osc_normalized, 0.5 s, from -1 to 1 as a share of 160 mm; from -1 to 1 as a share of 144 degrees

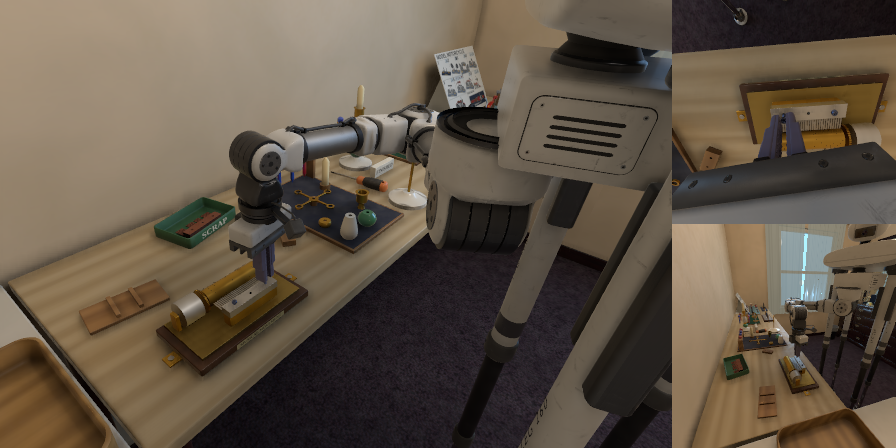R 559 -37 884, 0 0 -100, 19 98 0, 8. Base. Camera 277 458 1348, 25 -81 -54, -95 -32 5

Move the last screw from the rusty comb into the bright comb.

[-0.004, -0.001, -0.075, 0.000, 0.000, -0.047, 1.00, 0.000, 0.000, 0.000]
